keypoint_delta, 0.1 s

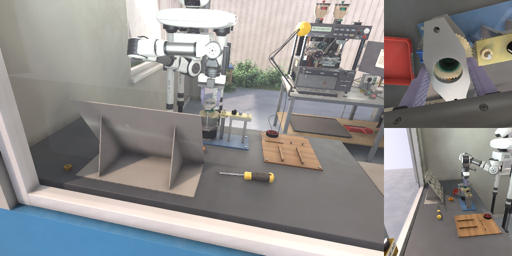R 95 342 984, 0 100 0, 98 0 -21, 55. Base. Camera 517, 2 43 90, 100 -4 0

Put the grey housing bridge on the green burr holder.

R500503499516500497483500503
